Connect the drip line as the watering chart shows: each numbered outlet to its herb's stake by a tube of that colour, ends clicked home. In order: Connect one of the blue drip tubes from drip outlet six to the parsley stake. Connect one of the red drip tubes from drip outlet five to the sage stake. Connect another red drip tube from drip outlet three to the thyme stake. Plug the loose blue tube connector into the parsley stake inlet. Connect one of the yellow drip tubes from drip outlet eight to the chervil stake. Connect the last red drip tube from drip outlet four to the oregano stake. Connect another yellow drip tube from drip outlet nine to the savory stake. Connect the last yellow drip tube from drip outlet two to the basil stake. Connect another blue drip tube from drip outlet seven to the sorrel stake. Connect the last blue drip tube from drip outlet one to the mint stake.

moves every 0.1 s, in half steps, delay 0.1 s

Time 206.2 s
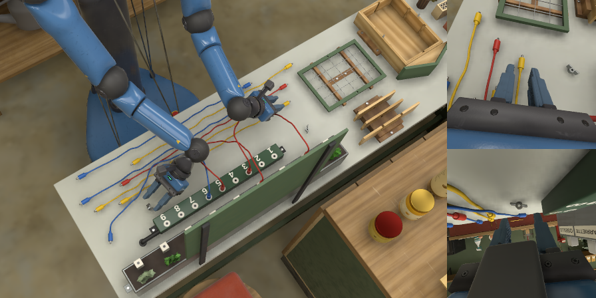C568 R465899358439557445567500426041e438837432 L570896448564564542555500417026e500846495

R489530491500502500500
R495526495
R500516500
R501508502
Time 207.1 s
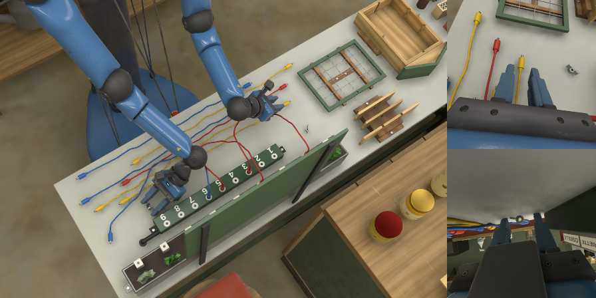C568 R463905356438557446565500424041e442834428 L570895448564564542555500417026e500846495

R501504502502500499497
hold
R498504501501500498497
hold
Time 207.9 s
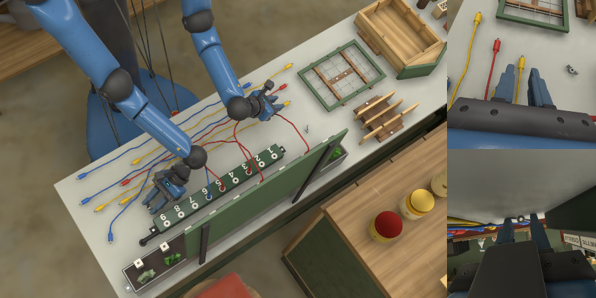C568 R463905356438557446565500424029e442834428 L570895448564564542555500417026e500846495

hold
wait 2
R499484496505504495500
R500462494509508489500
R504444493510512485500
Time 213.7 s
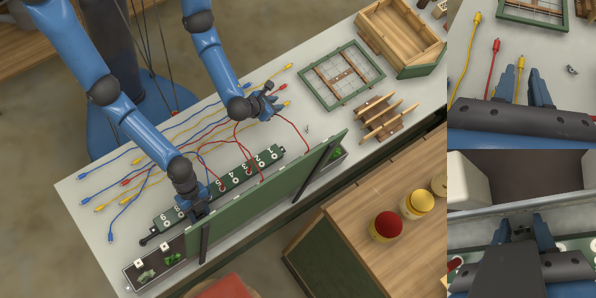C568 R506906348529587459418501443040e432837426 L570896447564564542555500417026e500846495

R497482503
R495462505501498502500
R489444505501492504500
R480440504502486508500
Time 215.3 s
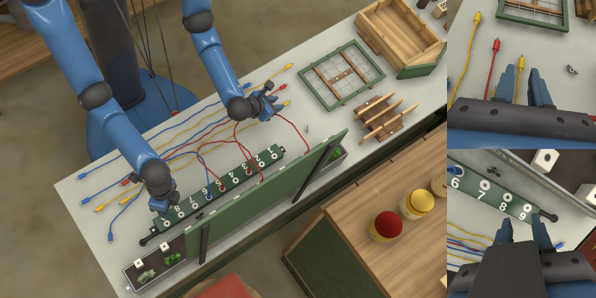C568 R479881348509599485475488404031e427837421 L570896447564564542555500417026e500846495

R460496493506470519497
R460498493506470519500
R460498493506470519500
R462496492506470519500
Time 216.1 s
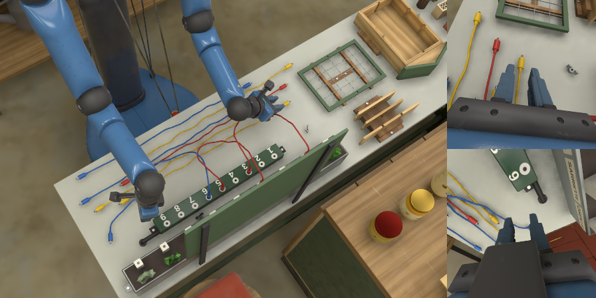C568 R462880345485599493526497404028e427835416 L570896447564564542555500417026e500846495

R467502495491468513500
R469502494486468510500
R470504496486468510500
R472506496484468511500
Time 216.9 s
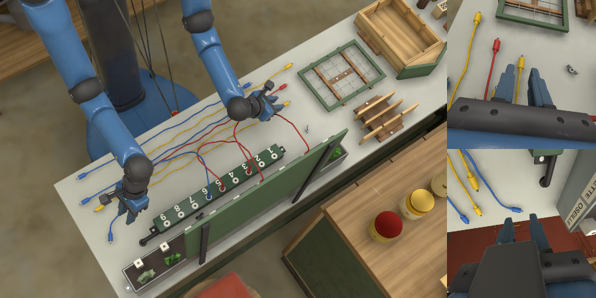C568 R449883343478591465570490429028e419842428 L570896447564564542555500417026e500846495

R477514500484468511500
R479516500484468511500
R481516499486468508500
R481516499486468508500
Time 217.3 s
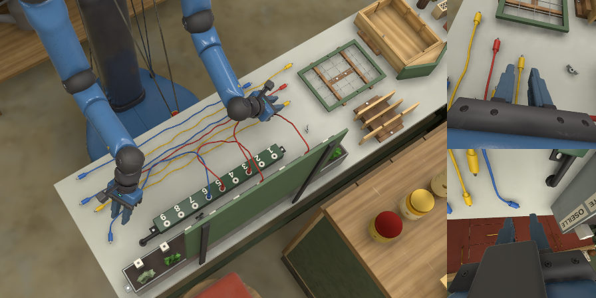C568 R444886343482584449586489450028e412846438 L570896448564564542555500417026e500846495

R479516500484468509500
R480516502484468509500
R482518501484468509500
R482516501484468509500
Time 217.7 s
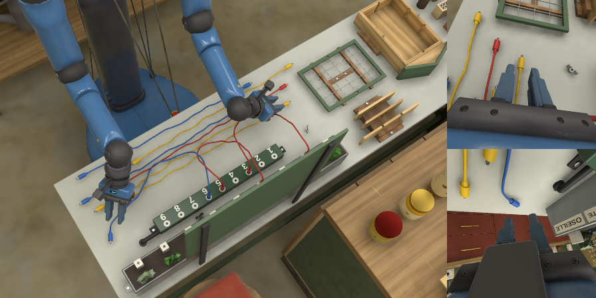C568 R440890343491576436596491475028e405848448 L570896447564564542555500417026e500846495

R482516501484468511500
R482518501484468511500
R482518501486468508500
R482516503486470508500
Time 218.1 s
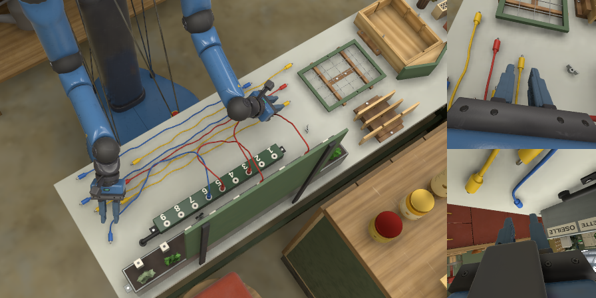C568 R436894343502568427600497500028e400849457 L570896447564564542555500417026e500846495

R490508503491482505500
R496502501
hold
R500500500
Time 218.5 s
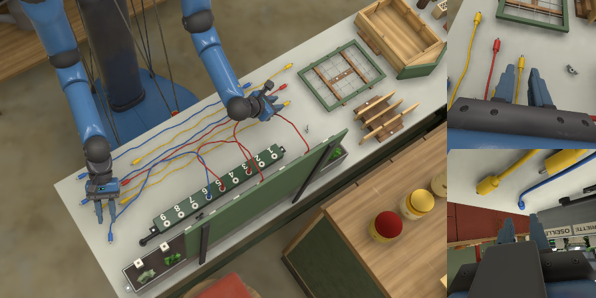C568 R434896343509564424599500512028e399849461 L570895448564564542555500417026e500846495

R504496499500500500510
R522480498504496501500
R543462496511492501500
R561452495515490502500
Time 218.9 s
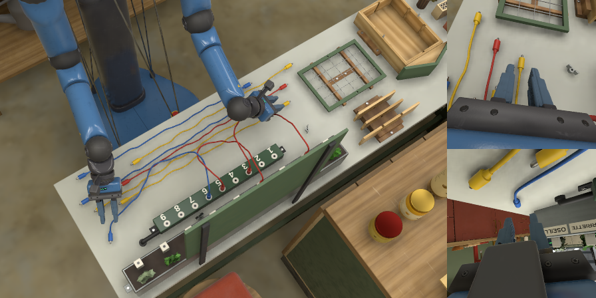C568 R437893343510566426599500514028e399849460 L570895448564564542555500417026e500846495

R576450497518488503500
R592460503520484505500
R600474507521480507500
R603488512519480507500
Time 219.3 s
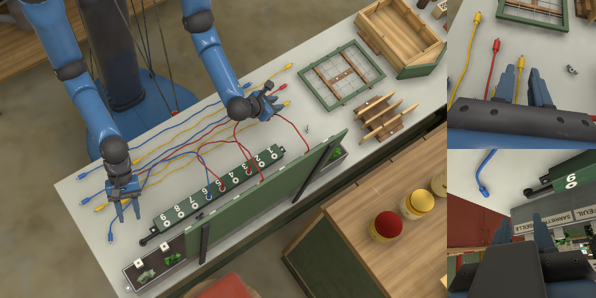C568 R455883343515576437597501524038e404848450 L570896447564564542555500417026e500846495

R607496517518480505500
R607500519518480505500
R606502520518480505500
R601510517516480506500
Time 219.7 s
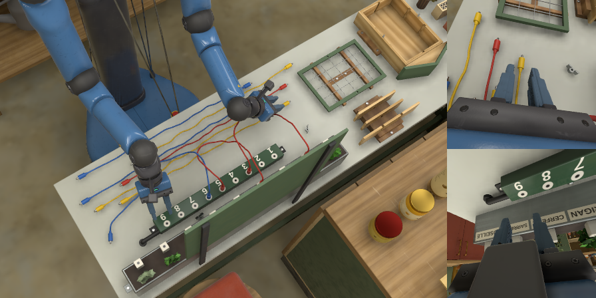C568 R479883346520585451592501539038e415846438 L570895447564564542555500417026e500846495

R594520515516480506500
R580534510512484505500
R564544507507488502500
R549548505506492500500
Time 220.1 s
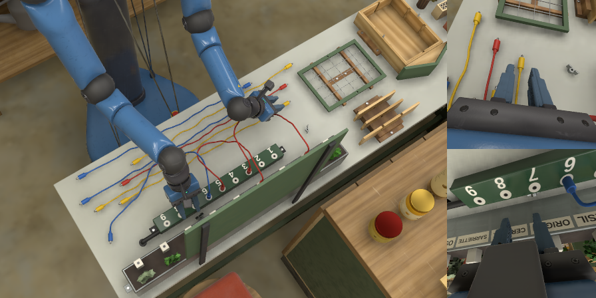C568 R499889349521590462586501551038e428840428 L570896447564564542555500417026e500846495

R534542501504494501500
R516524499
R504508501500498500500
hold
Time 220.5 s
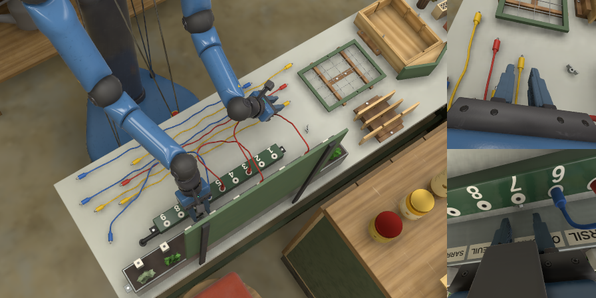C568 R505896349522591466584500554038e434836425 L570896447564564542555500417026e500846495

hold
hold
hold
R503514497499498498500
R505530495498496499500
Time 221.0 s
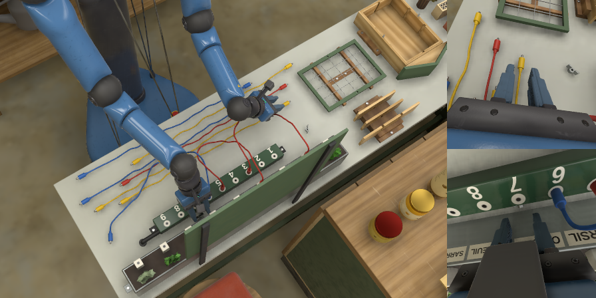C568 R505896350522591466584500554038e434836425 L570896448564564542555500417026e500846495

R503538495498498499500
R501538498
R500530500
R500518500
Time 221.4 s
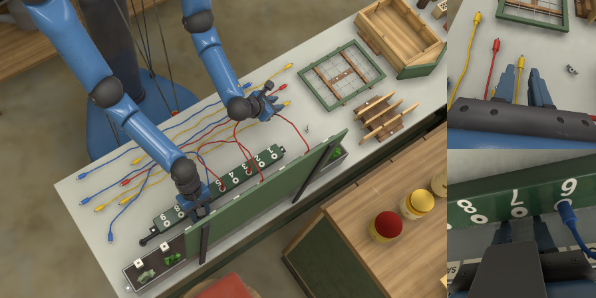C568 R506904349524591465583500556038e435835423 L570896447564564542555500417026e500846495

hold
R500504500
R500504500500500500497
hold
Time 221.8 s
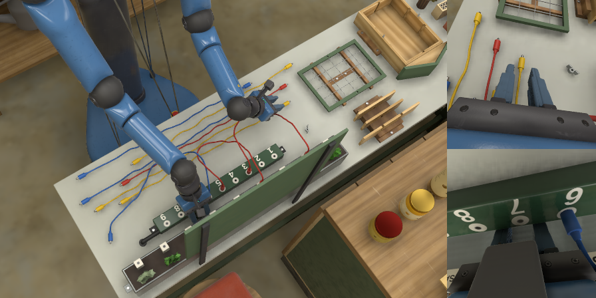C568 R506906349524591465583500556038e435835423 L570895448564564542555500417026e500846495

hold
hold
hold
R500504500500500500497
hold
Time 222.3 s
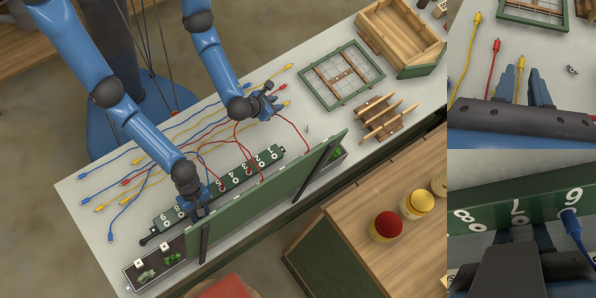C568 R506906349524591465583500556035e435835423 L570895448564564542555500417026e500846495

R500504500500500500497
hold
hold
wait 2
R500482500
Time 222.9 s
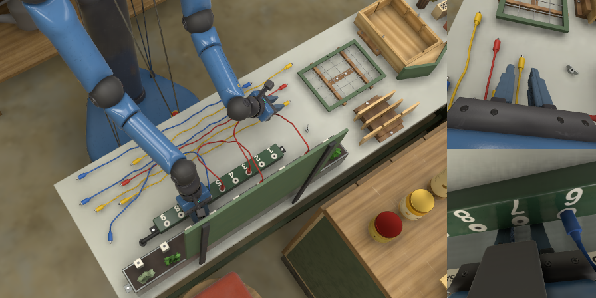C568 R506906349524590464583500556031e435835423 L570895448564564542555500417026e500846495

R500458500
R496438499
R488434503502502499500
R479448508506514500500
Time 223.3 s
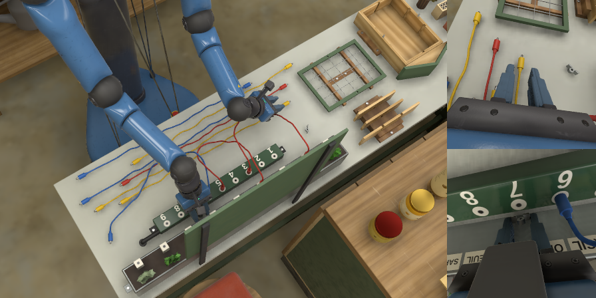C568 R505898348524590465583500556031e434836424 L570896447564564542555500417026e500846495

R472468510509526504500
R464484512512532505500
R460492513513534502500
R456492515513534502500
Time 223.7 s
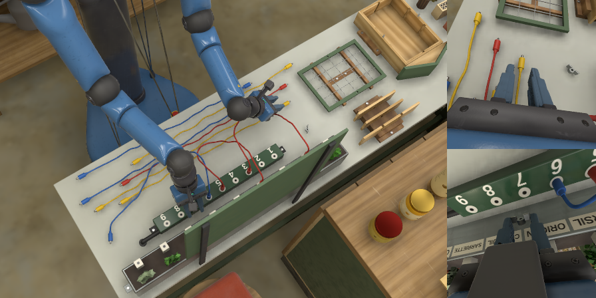C568 R499890351517593467591498541030e432838426 L570895448564564542555500417026e500846495

R456490515512534505500
R456492515512534505500
R456494515513534502500
R458494512513534502500
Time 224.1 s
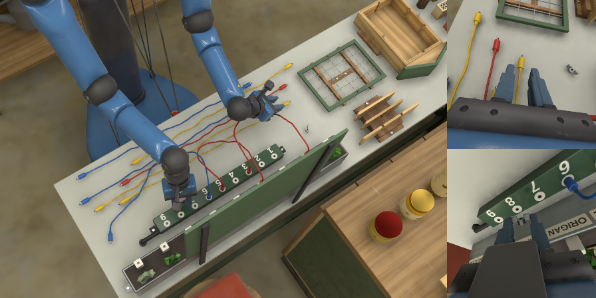C568 R490888354507596473599498515030e430839427 L570895447564564542555500417026e500846495

R460494512511534503500
R463498510513534502500
R467504509513534501500
R473508506513532496500
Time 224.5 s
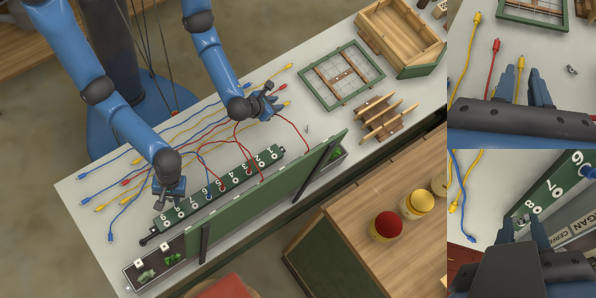C568 R480887357499598482599499488030e428839426 L570896447564564542555500417026e500846495

R476512505513532494500
R478514504512534492500
R478518502512534492500
R480518502513532494500
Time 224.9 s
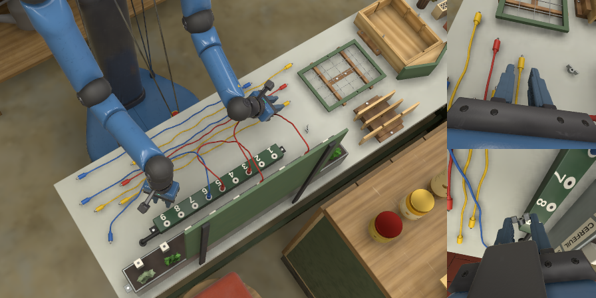C568 R475890358500600492593497463031e425840425 L570896447564564542555500417026e500846495

R482518501513532494500
R482516501512532492500
R480516502512532492500
R482516501512532492500
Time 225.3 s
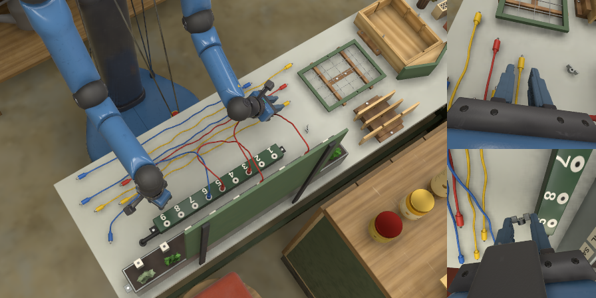C568 R471894358504600501580497440031e423840423 L570896447564564542555500417026e500846495

R484516501512532492500
R484524501510528493500
R484532502507520496500
R490536501504510499500
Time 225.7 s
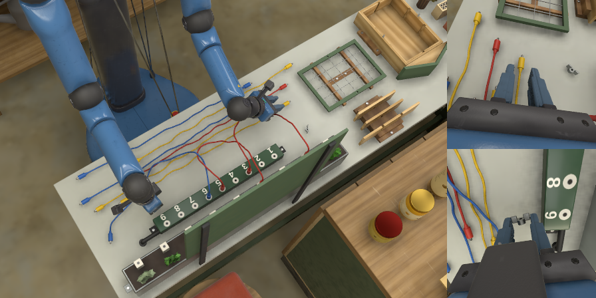C568 R467898358511599509564499423031e420840422 L570896447564564542555500417026e500846495

R496536501
R500528500
R500518500
R500508500
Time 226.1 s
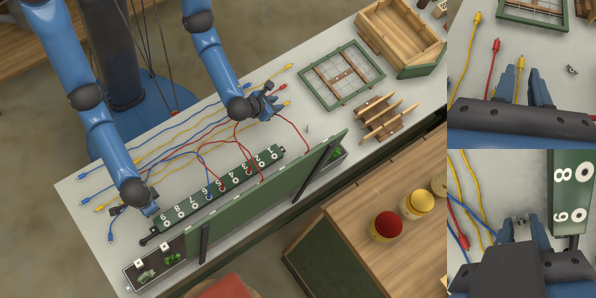C568 R465906358512599510560501420031e419840422 L570896447564564542555500417026e500846495

hold
hold
R498500501500500500509
hold
R500500500
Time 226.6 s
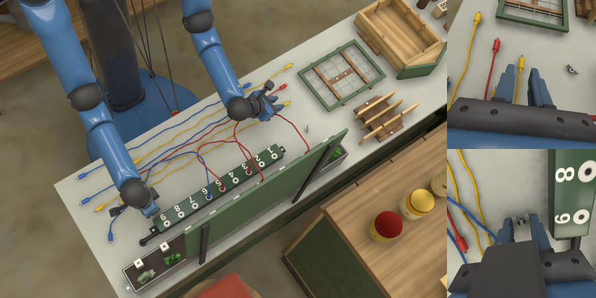C568 R465907358512599510560500420031e419840422 L570896447564564542555500417026e500846495

hold
hold
hold
R500490500497500503500
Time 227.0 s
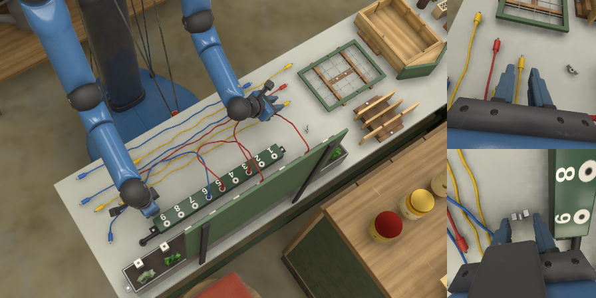C568 R465907358512599510560500420039e419840422 L570895448564564542555500417026e500846495

R500474500492500509500
R501470502486500516500
R503474503482498524500
R503482503479496527500
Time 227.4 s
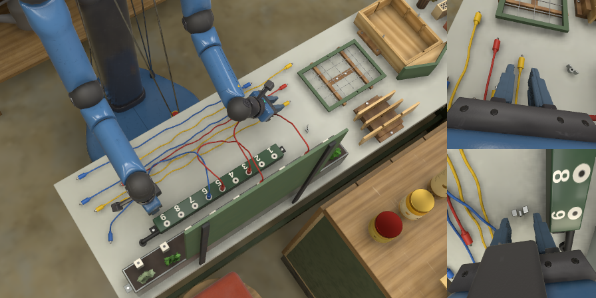C568 R465902358503600502560499420040e420841424 L570896447564564542555500417026e500846495

R503490503479498527500
R505494503479498527500
R505494503479498527500
R503494503479498527500
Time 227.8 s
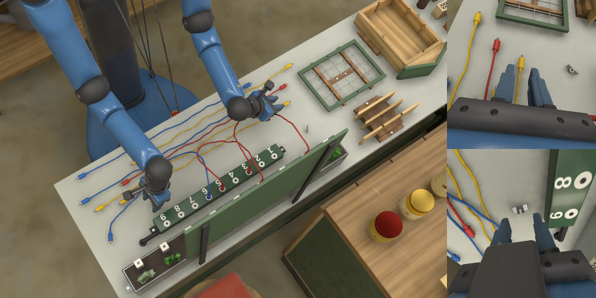C568 R466900359483597485562499422040e424841428 L570896447564564542555500417026e500846495

R503494503479498527500
R503496503479496527500
R505496503478496525500
R505496503478498525500
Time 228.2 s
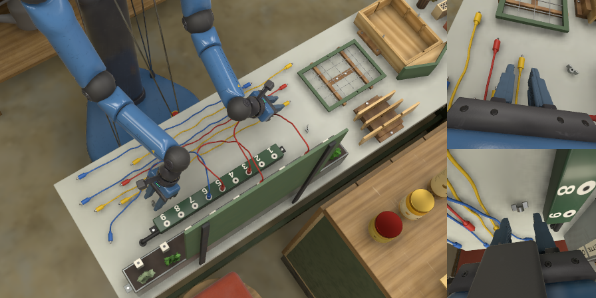C568 R467899360464588469564499423040e428841431 L570896447564564542555500417026e500846495

R503496503477498527500
R504496505477498527500
R504498505479498527500
R505496503480498524500
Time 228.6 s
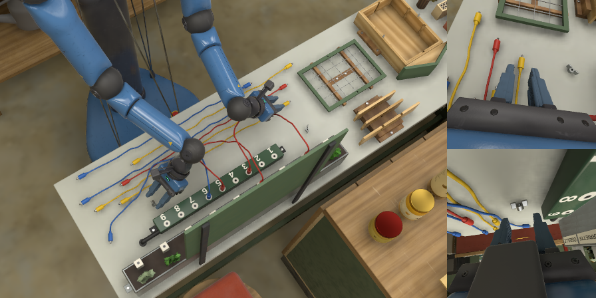C568 R468898361448572454565499424040e434839432 L570896447564564542555500417026e500846495

R505496503480498524500
R503496503485498519500
hold
R500500500
